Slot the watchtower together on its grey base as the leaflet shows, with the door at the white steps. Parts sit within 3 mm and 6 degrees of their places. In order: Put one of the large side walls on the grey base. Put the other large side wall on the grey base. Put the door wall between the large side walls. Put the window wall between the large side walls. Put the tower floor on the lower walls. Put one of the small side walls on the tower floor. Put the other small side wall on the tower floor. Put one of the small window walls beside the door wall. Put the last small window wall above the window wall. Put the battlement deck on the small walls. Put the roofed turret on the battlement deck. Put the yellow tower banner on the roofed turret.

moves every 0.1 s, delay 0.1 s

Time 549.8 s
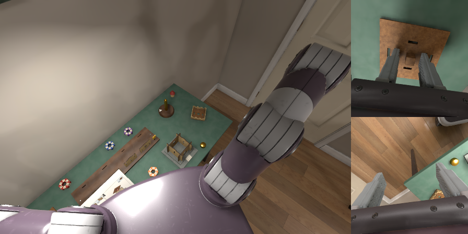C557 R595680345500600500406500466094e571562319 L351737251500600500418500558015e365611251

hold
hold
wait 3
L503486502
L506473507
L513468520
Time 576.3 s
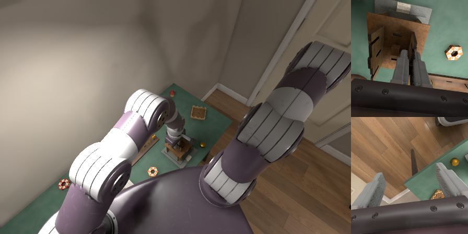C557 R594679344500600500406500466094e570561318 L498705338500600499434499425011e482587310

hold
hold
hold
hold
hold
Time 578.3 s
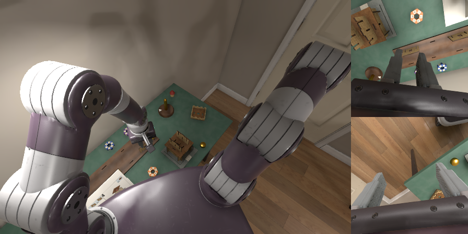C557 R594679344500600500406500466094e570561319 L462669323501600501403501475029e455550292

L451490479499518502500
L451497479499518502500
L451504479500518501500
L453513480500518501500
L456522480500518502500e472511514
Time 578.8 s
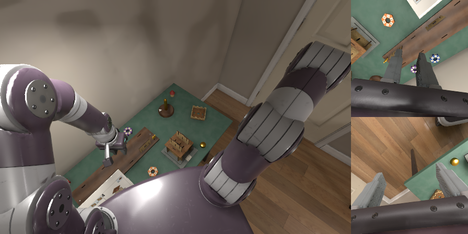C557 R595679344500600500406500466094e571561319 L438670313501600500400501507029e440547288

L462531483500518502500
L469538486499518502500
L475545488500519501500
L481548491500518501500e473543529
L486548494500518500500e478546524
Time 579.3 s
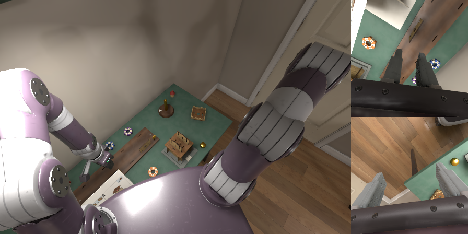C557 R595680344500600500406500466094e571562319 L424692306501600499408501540029e425565302

L490548496501518501500
L495547496501517501500
L497542497501515501500
L498531498501511501500
L499521498501508500500
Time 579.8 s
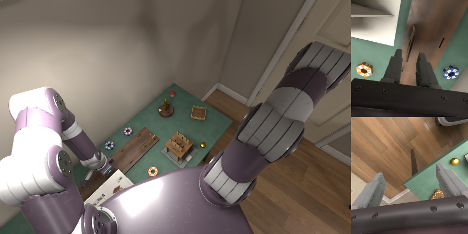C557 R595679344500600500406500466094e571561318 L421714305500600500423500564029e418587311

L499511498
hold
hold
hold
L498515499
L497530499
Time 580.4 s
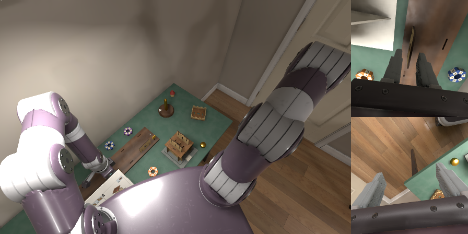C557 R595679344500600500406500466094e571561319 L420717305500600500425500566029e417592312

L497530498500499500500
L498521498
L500510499
hold
L500500498
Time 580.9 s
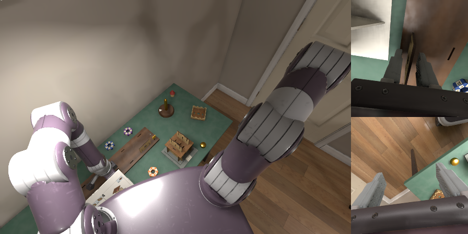C557 R595679344500600500406500466094e571561318 L420729305500600500425500566029e416602313

hold
L499500499500500500472
hold
L500499499
hold
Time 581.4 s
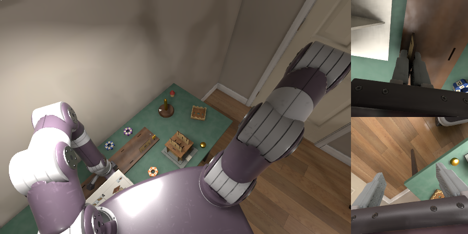C557 R595679344500600500406500466094e571561319 L420729305500600500424500566008e416602313

hold
hold
L501487500
L504474503
L514469513
L526469524
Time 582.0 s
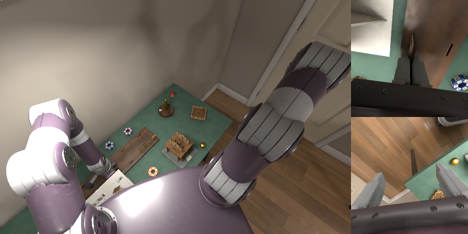C557 R595679344500600500406500466094e571561318 L421722306500600500424500565008e420594314

L533470529
L535472529
L537473528
L538473526
L539474523
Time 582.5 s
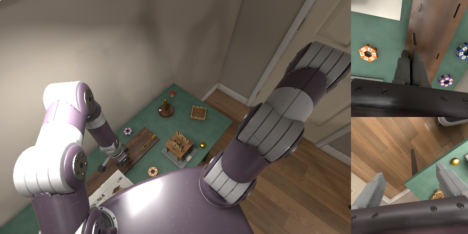C557 R595680344500600500406500466094e570561318 L439707321500600500424500566008e441579314

L541474522
L542474521
L543474519
L545474517
L546475514
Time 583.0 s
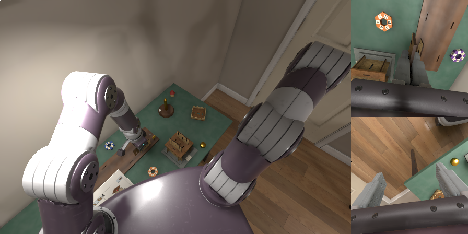C557 R595679344500600500406500466094e570561318 L460694332499600500424499566008e458570309

L547476511
L548478510
L549480508
L550483505
L551487503
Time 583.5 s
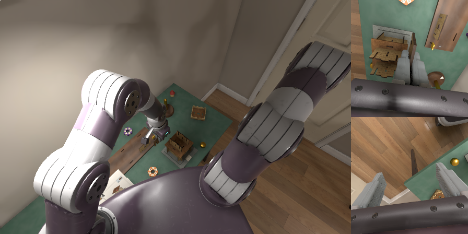C557 R594679344500600500406500466094e570561318 L485682338499600500425499566008e472566304

L551494501499500499500
L544507498
L534517497
L520521498
L508518499
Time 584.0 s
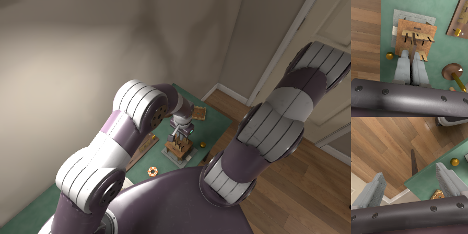C557 R594679344500600500406500466094e570561318 L507685339498600499425500566008e483575303

L501510499
L500503499500500500500
hold
L500499499
hold
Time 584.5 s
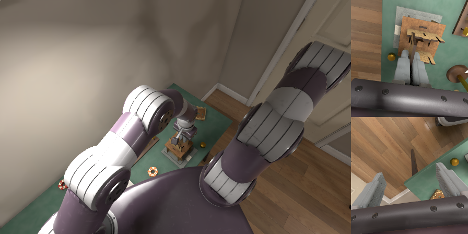C557 R594679344500600500406500466094e570561318 L509689339499600499425500566008e485577304

L498501498
L497503498501501499500
L497505498
L498505498
L499505498500500499500
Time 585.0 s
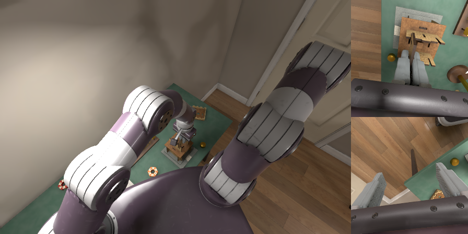C557 R594679344500600500406500466094e570561318 L508691338500600499425500566008e484578304

L500504499
hold
L499500499
hold
hold
L499514499
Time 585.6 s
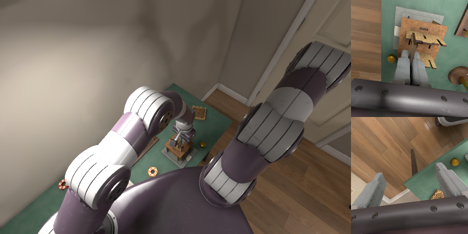C557 R594679344500600500406500466094e570561318 L508693338500600499425501566008e484579305

L499529499
L499529499
L500521499
L499510498
hold
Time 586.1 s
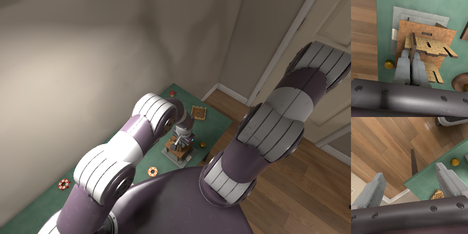C557 R594679344500600500406500466094e570561318 L508704338500600499425501566008e486588307

L499499498
hold
hold
hold
L499502499
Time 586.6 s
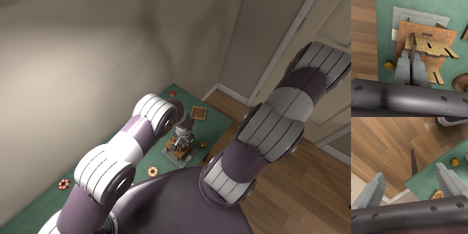C557 R594679344500600500406500466094e570561318 L508704338500600499425501566008e486588308

L499504499
L499505498
hold
hold
hold
hold
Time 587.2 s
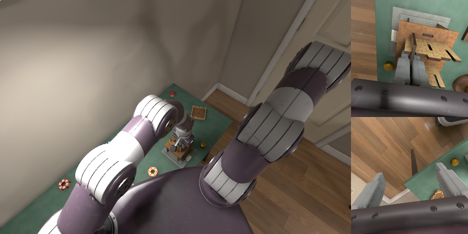C557 R594679344500600500406500466094e570561318 L508706338500600499425501566008e487590308

L500500499500500500510
L500499499500500500503
hold
L499499499
hold
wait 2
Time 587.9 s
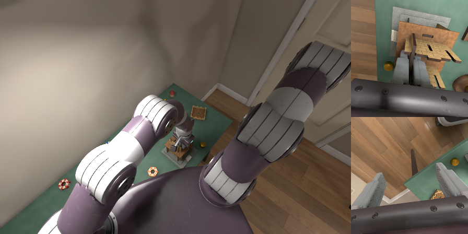C557 R594679344500600500406500466094e570561318 L508706338500600499425501566011e487590308

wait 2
L500485499500500500518
L498471499
L488463500
L475464502501500500500
L461476505
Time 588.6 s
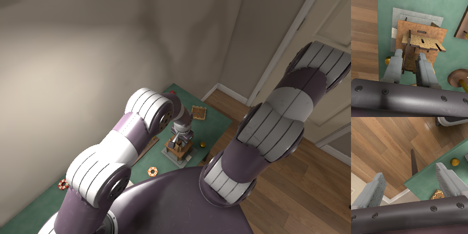C557 R594679344500600500406500466094e570561319 L503693339501600500425500566029e481578306

L450491507500500501500
L446502507
L445508507
L447513506
L448517505
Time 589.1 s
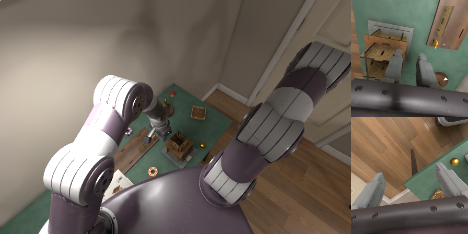C557 R594679344500600500406500466094e570561318 L477694343501600500425501566029e466575311

L451524505
L457531505
L467537503
L478538502
L488531500
